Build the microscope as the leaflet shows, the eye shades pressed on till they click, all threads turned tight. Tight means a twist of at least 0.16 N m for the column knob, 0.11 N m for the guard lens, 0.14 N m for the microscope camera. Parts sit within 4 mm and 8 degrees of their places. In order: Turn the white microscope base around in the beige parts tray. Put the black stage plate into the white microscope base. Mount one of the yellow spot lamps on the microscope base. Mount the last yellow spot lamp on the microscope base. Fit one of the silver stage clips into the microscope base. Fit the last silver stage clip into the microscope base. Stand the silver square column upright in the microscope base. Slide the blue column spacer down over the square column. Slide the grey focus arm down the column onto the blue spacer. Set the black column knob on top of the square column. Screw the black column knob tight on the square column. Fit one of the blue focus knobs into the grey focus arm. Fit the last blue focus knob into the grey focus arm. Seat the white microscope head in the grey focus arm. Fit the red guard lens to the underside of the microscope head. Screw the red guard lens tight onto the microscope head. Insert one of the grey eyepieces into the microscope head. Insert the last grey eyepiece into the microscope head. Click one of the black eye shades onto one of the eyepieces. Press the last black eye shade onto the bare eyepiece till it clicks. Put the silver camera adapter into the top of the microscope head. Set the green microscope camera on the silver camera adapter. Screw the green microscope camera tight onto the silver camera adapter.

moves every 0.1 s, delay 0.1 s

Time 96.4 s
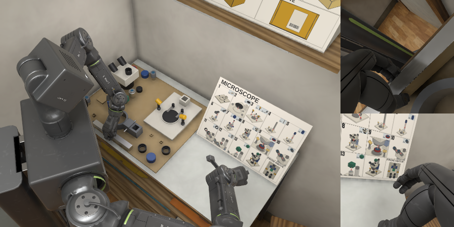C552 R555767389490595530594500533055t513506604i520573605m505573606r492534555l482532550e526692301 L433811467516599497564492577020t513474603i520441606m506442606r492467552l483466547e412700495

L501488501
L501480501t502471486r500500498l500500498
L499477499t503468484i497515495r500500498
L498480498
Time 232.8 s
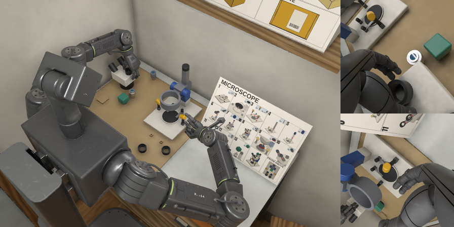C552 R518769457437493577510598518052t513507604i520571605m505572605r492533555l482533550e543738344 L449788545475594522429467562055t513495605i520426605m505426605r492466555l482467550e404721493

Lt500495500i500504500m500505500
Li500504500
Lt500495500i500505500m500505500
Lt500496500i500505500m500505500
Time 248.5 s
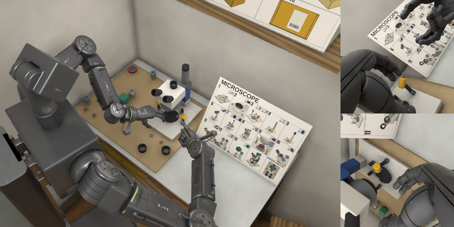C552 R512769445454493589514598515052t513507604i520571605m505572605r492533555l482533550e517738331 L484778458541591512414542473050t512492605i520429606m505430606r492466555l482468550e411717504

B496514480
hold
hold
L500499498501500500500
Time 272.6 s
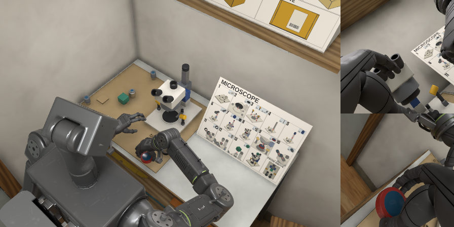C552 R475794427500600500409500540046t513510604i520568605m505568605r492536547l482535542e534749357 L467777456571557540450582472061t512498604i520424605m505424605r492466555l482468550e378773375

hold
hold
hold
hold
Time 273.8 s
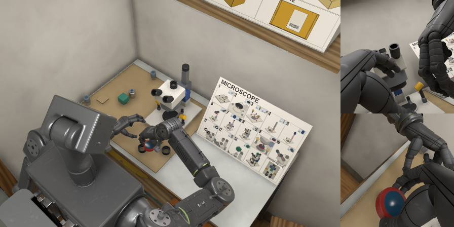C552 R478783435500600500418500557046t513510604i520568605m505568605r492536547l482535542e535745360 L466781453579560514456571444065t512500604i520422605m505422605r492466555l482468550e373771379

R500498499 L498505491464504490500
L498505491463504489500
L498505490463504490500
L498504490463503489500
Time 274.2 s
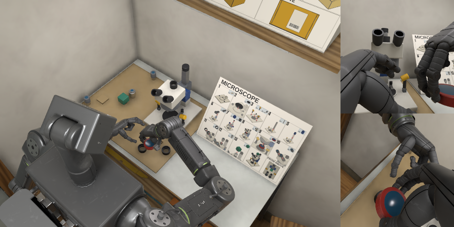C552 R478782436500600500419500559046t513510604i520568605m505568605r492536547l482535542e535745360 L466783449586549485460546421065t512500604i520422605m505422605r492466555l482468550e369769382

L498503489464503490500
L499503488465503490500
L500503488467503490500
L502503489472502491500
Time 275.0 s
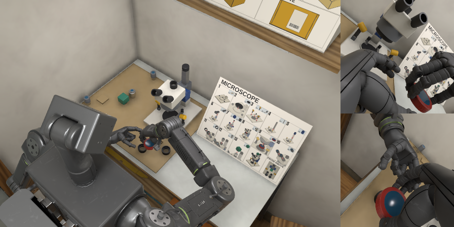C552 R478782436500600500419500559046t513510604i520568605m505568605r492536547l482535542e535745360 L466784442590508458459490409065t512500604i520422605m505422605r492466555l482468550e368768384

hold
L510501495501499500500
L519503490
L526503487
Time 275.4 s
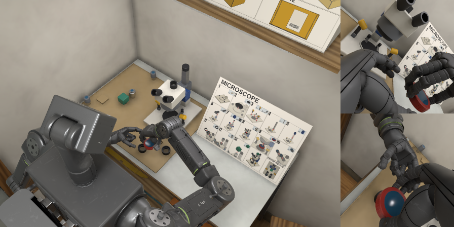C552 R478782436500600500419500559046t513510604i520568605m505568605r492536547l482535542e535745360 L466784442590507458459489410065t512500604i520422605m505422605r492466555l482468550e368768384

L525502487
L521501489
L516500491
L510500494
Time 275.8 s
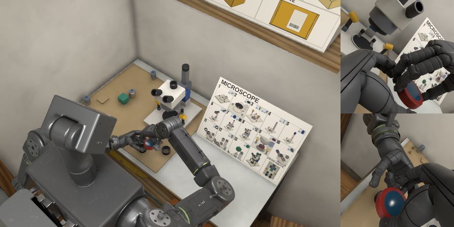C552 R478782436500600500419500559046t513510604i520568605m505568605r492536547l482535542e535745360 L475785438591507458459489409065t512500604i520422605m505422605r492466555l482468550e372771384

L504500497
hold
Lt500497500i500503500m500503500
Lt500495500i500505500m500505500
Lt500495500i500505500m500505500
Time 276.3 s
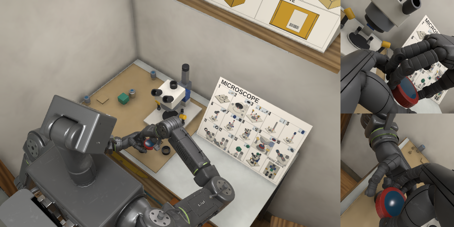C552 R478782436500600500419500559046t513510604i520568605m505568605r492536547l482535542e535745360 L477785436591507458459489409064t512499604i520422605m505422605r492466555l482468550e373771384

Lt500495500i500505500m500505500
Lt500495500i500505500m500505500
Lt500495500i500505500m500505500
Lt500496500i500505500m500505500
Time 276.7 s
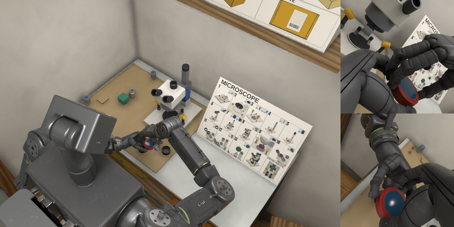C552 R478782436500600500419500559046t513510604i520568605m505568605r492536547l482535542e535745360 L477785436591507458459489409052t513493604i520429605m505429605r492466555l482468550e373771384

Lt500496500i500501500m500505500
Lt500501500m500505500
Lm500505500
Lm500505500
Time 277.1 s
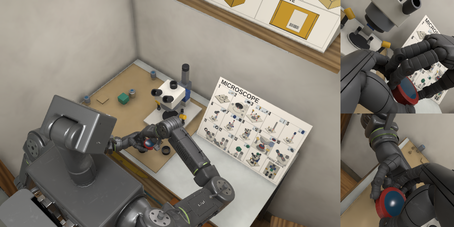C552 R478782436500600500419500559046t513510604i520568605m505568605r492536547l482535542e535745360 L477785436591507458459489409046t512491605i520430605m505435605r492466555l482468550e373771384

Lm500505500
Lm500505500
Lm500505500
Lm500505500
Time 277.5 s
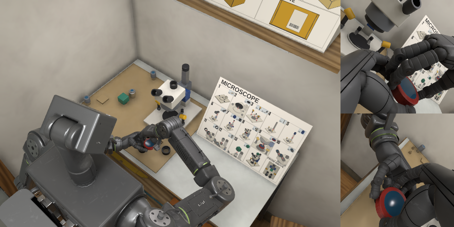C552 R478782436500600500419500559046t513510604i520568605m505568605r492536547l482535542e535745360 L477785436591507458459489409044t512492604i520430605m505441605r492466555l482468550e373771384

Lm500505500
Lm500505500
Lm500505500
Lm500505500
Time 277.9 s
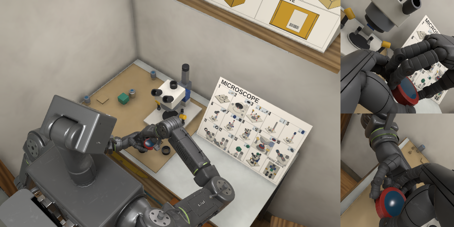C552 R478782436500600500419500559046t513510604i520568605m505568605r492536547l482535542e535745360 L477785436591507458459489409041t512492604i520430605m505447605r492466555l482468550e373771384

Lm500505500
Rt500516498m501493499r500501500 Lm500505500
Lm500505500
Lm500505500
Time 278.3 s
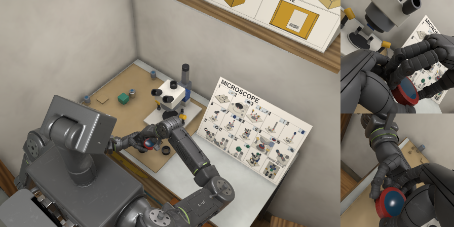C552 R478782436500600500419500559046t513510604i520568605m505568605r492536547l482535542e535745360 L477785436591507458459489409038t512492604i520430605m505452605r492466555l482468550e373771384

Lt500496500i500502500m500501499
Lt500491500i500504500m500502498r500500499l500499499
Lt500492500m500501498r500500497l500500498
Lt501493500i499505500m500502499
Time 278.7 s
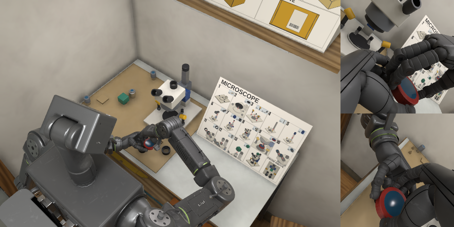C552 R478782436500600500419500559046t512510604i520568605m506569605r492536547l482535542e535745360 L477785436591507458459489409035t512491605i520431605m505456605r492466555l482467550e373771384

Li499506500l501500498
Lt501493499r500500498l501500498
Lt501491499i499507500m500502500r500500498
Lt501489499r500500498l500500498
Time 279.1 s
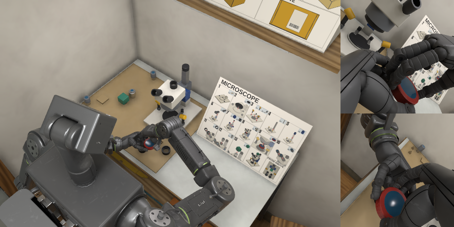C552 R478782436500600500419500559046t512510604i520568605m506569605r492536547l482535542e535745360 L477785436591507458459489409033t513490605i520431606m505457604r492466551l483467546e373771384

Lr500500498l500500498
Rt502516498m499492499 Lr500500498
Ll500499498
Rt502512499i499494500m500494499
Rt500504500i500498500m501498500 Lr499499499
Rt500499500i500501500m501501500
Rt500499500i500501500m500502500
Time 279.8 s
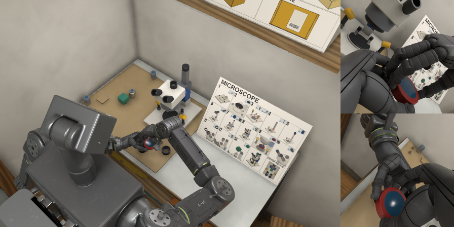C552 R478782436500600500419500559046t512509605i520568605m505569606r492536547l482535542e535745360 L477785436591507458459489409033t512489605i520431606m505457605r492466549l482466544e373771384

Rt500498500i500502500m500502500
Rt500498500i500502500m500502500 Li500508499r500499499l500499499
Rt500495500i500506500m500505500r500499501l500499501
Rt500494500i500508500m500507500r500500503l501498502
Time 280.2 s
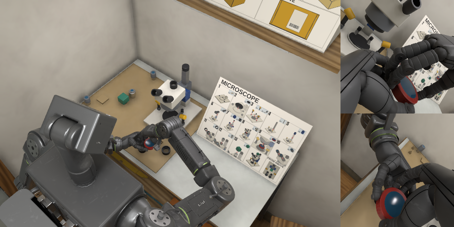C552 R478782436500600500419500559051t512507605i520570605m506571606r492536547l482535542e535745360 L477785436591507458459489409032t512489605i520430606m505458604r491466548l482466543e373771384

Ri500506500r500499504l500499503 Lt501493499i499507499m500499500r500499499
Rr500497504l501498504 Lt501494500m500498501r500499500l500500501
R500498499r500498505l500499505 Lr500500501
R500489499 Li499506500l500500502
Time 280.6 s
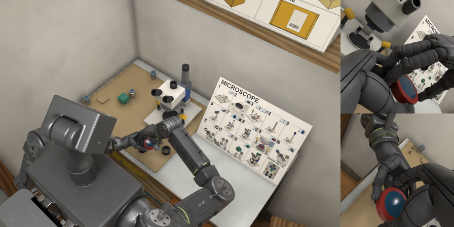C552 R478782436500600500419500559063t512502605i520577605m506578606r492535551l482534545e535745360 L477785436591507458459489409033t512489605i521430605m505457604r492464547l482465543e373771384

R500479499 Lr500500501
R500473499r500500502l500500501
R500474498l500500501
R500481498
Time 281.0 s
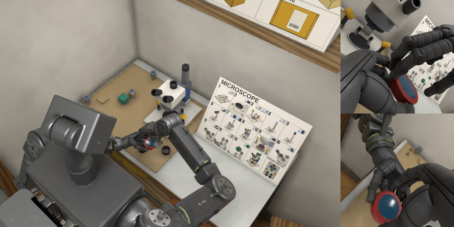C552 R478777436500600500419500559064t512501605i520577605m506578606r492534555l482533549e536743361 L477785436591507458459489409033t512489605i520430605m505456605r492465549l482465544e373771384

hold
hold
R500499499
hold
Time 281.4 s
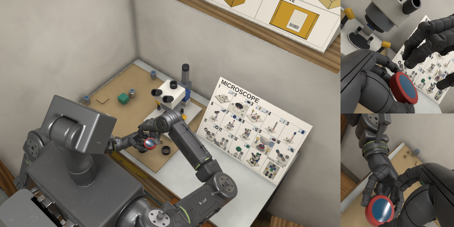C552 R478773435500600500419500559064t512501605i520577605m506578606r492534556l482533550e537741362 L477785436591507458459489409033t512489605i520430605m505456605r492464549l482465545e373771384

R502500497500501500500
R515501489502505502500
R532502478505510503500 L502499500500500499500
R549503468508517505500 L510495508496498492500
R558504461511522507500 L518490518492495484500t502494499r500500501l501501500
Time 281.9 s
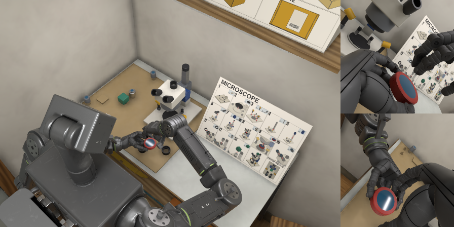C552 R484773432498600504423496564064t512501605i520577605m506578606r492534556l482533550e540742356 L477785437591506458459489409033t512489605i520430605m505456605r492464549l482465545e373771384

R562505457513526508500 L520484528487486480500e541516492
R563506456514528509500 L515481535485477481500e531511493
R562506456514528509500 L505482538485470488500t502493499m500502498e515505497
R561506457514528509500 L497486537487468495500t502492499i499507499m500503498r500500499
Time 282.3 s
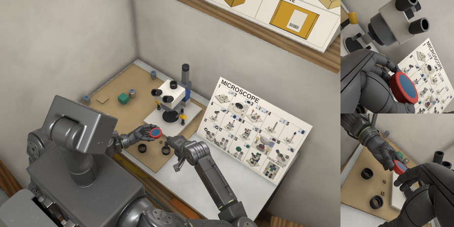C552 R505775418492598521448478582064t512501605i520577605m506578606r492534556l482533550e550746327 L484779447595481476472483405033t513489604i520430605m505456605r492465550l482466545e384776382

R559505459513526508500 L493492534490471500500t501490499i499508499m500503498l500499499
R556506461511523507500 L492498530494474504500t501489499i499509499r500500498
R547505468508518505500 L493508533498472509500t501488499i499510499m500502499r500499498e497498527
R536504475506513503500 L495518538500469513500t501486498i499511499m500502499l500500499e515503520
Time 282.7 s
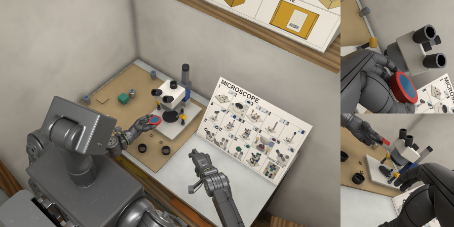C552 R525776404492592537476462589064t512501605i520577605m506578606r492534556l482533550e551742298 L482777460598480510505472404032t513489604i520430605m505459603r492465548l482465544e383776386

R521502486 L499530543503467517500e538510508
R510501493 L503537542505469519500e548511509
L506537535505475518500e544507515
L508531527505481514500e534502522
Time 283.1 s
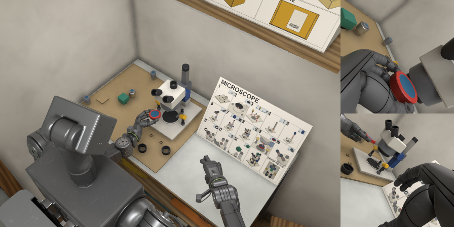C552 R533777400493591542485458589064t512501605i520577605m506578606r492534556l482533550e551737288 L482788475589497545543481412030t512488604i520430605m505460603r492464547l482465543e392778391

R499499500500500500500 L512519521503489509500e525499526
L516508517e521497527
L520501516500498502500e520497524
L521499515e522496520
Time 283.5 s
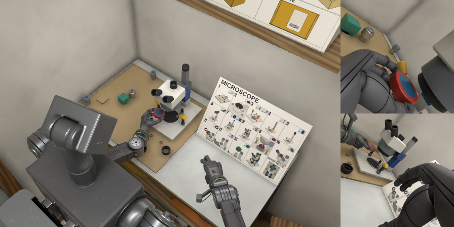C552 R533777400493591542485458589064t512501605i520577605m506578606r492534556l482533550e551737288 L487794483583504556556489418030t512488604i520430605m505460603r492464547l482465543e402778399

L522500515e522495521
L522499515e521493523
L521499515m500500501e521493521
L519499514e521494516
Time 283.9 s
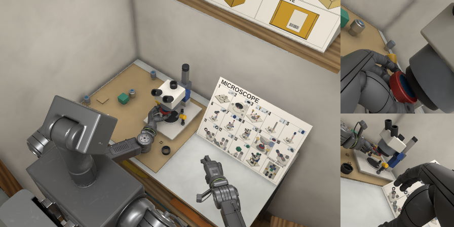C552 R533777400493591542485458589064t512501605i520577605m506578606r492534556l482533550e551737288 L495794489582504556556489418030t512488604i520430605m505460603r492464547l482465543e410776407

L512499509
hold
R498499499 Lt502489499i499510499m500499500l500499500
L499499500t502491499i499509499m500498500
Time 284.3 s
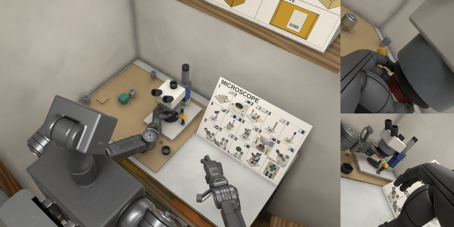C552 R533777400493591542485458589064t512501605i520577605m506578606r492534556l482533550e551737288 L499794492583505556556489418031t512488604i520430605m505460604r492464547l482465543e415775411

hold
hold
hold
R499500501 Lt501495500i499507500m500498501l500501500
L498500500r500501501l500501501
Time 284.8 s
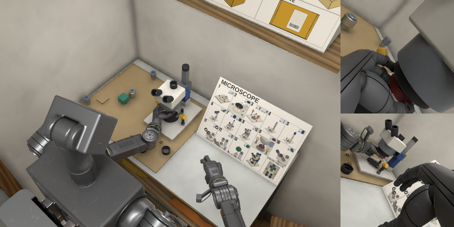C552 R533777400493591542485458589064t512501605i520577605m506578606r492534556l482533550e551737288 L499794492583505556556489418032t513488604i520430605m505458604r492464547l482464543e415775411

hold
R498499500 Lr500501502
L499499500
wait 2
L499499500501500498500
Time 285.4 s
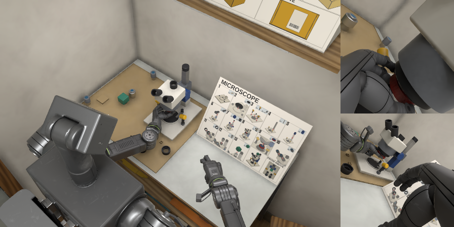C552 R533777400493591542485458589064t512501605i520577605m506578606r492534556l482533550e551737288 L499794492583505556556489418033t513489605i520430605m505457604r492465549l481465544e415775411

L499500499503500495500
L499500499504500492500
L500500499505500491500
L500499499505500492500
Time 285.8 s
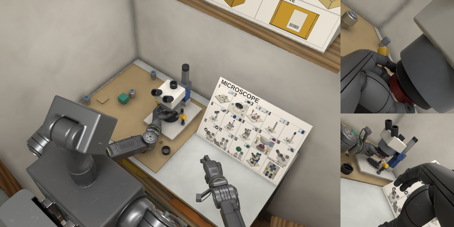C552 R533777400493591542485458589064t512501605i520577605m506578606r492534556l482533550e551737288 L499794492583498556556488418033t513489605i520430605m505457604r492465549l481465544e415774411

L500498499504500494500
L499496499502500496500
L499494500m500501500l501500501
L498495500
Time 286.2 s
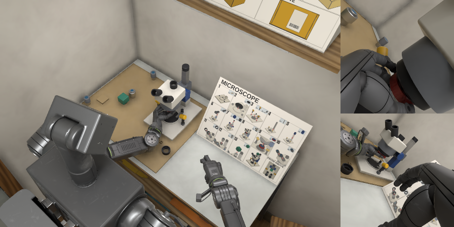C552 R533777400493591542485458589064t512501605i520577605m506578606r492534556l482533550e551737288 L499794492582490556555488417033t513489605i520430605m505456605r492465549l481465544e417774412

L499496500i500506500
Lt502493500
Lt502491499i500507499m500501499r500500499
L499499499t503490499i499508499m500502499l500500499
L499499500t503489499r500499498
hold
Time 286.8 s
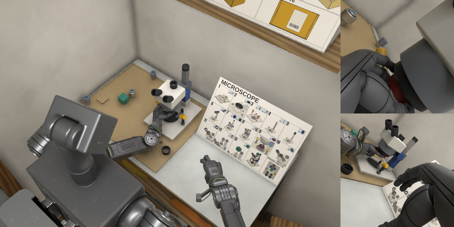C552 R533777400493591542485458589064t512501605i520577605m506578606r492534556l482533550e551737288 L499793492582490556555488417032t512489604i520431605m505457604r492465548l482465544e416774412

Ll500499499
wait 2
L500499499500493500500t503488499i500509500m500503499
L500499498500486499500t503486498m500503498
L501499498500480499500i500510499m500503498
L502499498500479499500i499510499
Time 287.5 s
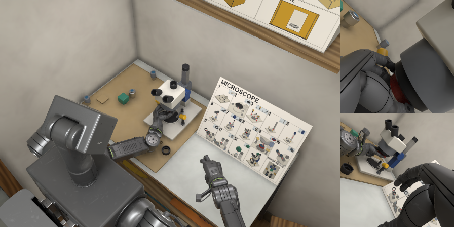C552 R533777400493591542485458589064t512501605i520577605m506578606r492534556l482533550e551737288 L499793492578490561560488421032t512489605i520431606m505458604r492464547l482464543e419774411

L502499498499480500500
L501499498499483500500
L500501499499489500500
L500503499t503486498m500501500
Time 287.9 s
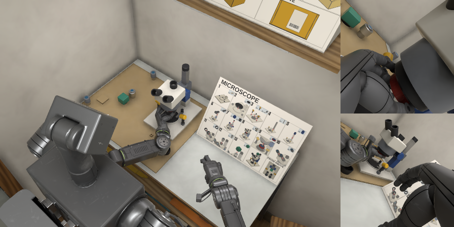C552 R533777400493591542485458589064t512501605i520577605m506578606r492534556l482533550e551737288 L500793491562490578577487437031t512489604i520431605m505459603r492464547l482464543e431772408

Lt502488499i499509499m500499501
Lt501490499i499508499m500500501
Lt501489499i499509499m500501500
Lt501488498i499510499
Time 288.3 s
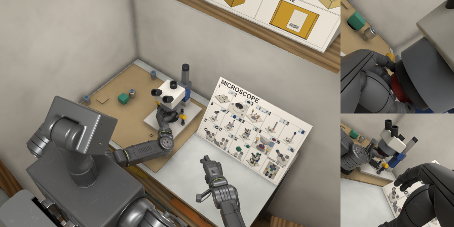C552 R533777400493591542485458589064t512501605i520577605m506578606r492534556l482533550e551737288 L500793491558490581579487441031t514488604i521430605m505459604r492464547l482464543e434771408

L498501500t501487498m500502498
Lm500501499
L498499500
L498498500t500490499i498508499
L498498500t500497500i499503500
Lt500501500i500499500m500499500
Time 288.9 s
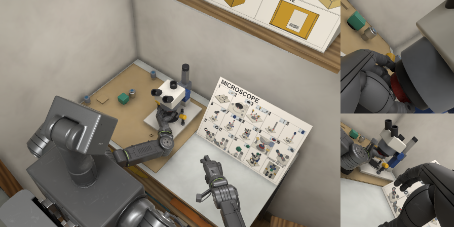C552 R533777400493591542485458589064t512501605i520577605m506578606r492534556l482533550e551737288 L500793491558490581579487441030t513488604i521430605m505461602r492464547l482464543e434771408

Lt501501500i501499500m500498500
Lt501502500i501498500m500497500
Lt501502500i500497500m500497500
Lt500505500i500494500m500492501r500501501l500501501
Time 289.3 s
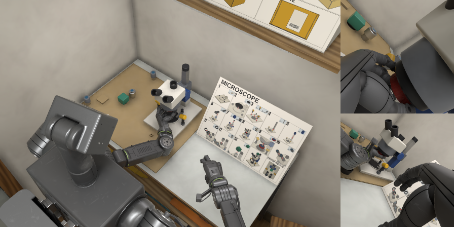C552 R533777400493591542485458589064t512501605i520577605m506578606r492534556l482533550e551737288 L500793491558490581579487441034t513491604i521428605m505459602r492464547l482464543e434771408

Lt500509500i499490500m501480502r500501504
L499499500t499510500i499488500m500474503r500501503l500501502
Lt499506500i499493500m500472502r500502503l500502505
Lt499501500i499499500m500481501r500501504
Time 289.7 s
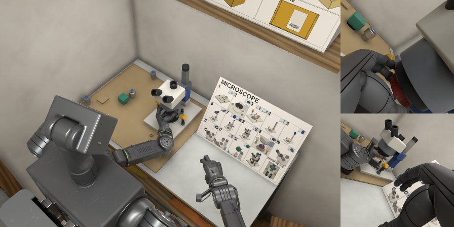C552 R533777400493591542485458589064t512501605i520577605m506578606r492534556l482533550e551737288 L500793491558490581579487441061t513500604i521415605m505438605r492465550l482466545e434771408

Lt500498500i500504500l500500503
L498499498i500504500m500496500l501500501
L492500489i500504500r500500502l501500502
L485502480i500504500l500500501
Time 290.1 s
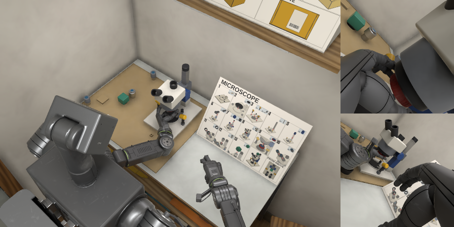C552 R533777400493591542485458589064t512501605i520577605m506578606r492534556l482533550e551737288 L500793491558490581579487441065t513499604i520419606m505423605r492466554l482467549e434771408

L480503474l500500501
L480502474
L485501482
L492501491
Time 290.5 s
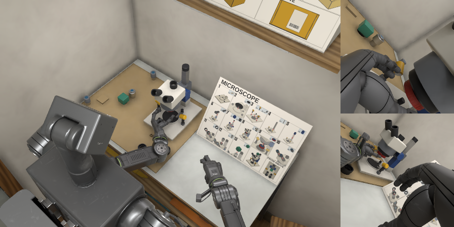C552 R533777400493591542485458589064t512501605i520577605m506578606r492534556l482533550e551737288 L494794483558491581579487441064t513499604i520422606m505423605r492466555l482467550e426775401

hold
hold
hold
hold
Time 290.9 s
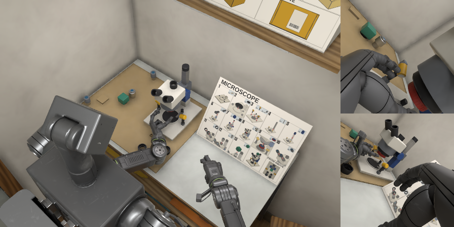C552 R533777400493591542485458589064t512501605i520577605m506578606r492534556l482533550e551737288 L493794482558490581579487441064t513499604i520422606m505423605r492466555l482467550e424776400

Lt514492501i500493498m500496500r500500501
Lt536473496i501479493m500488500r499500514l500501505
Lt547451482i501471487m499467494r497478541l497494525
Lt534436467i502467480m499460487r494434539l488465537
Lt499435460i501479486m499466484r494417515l482436520
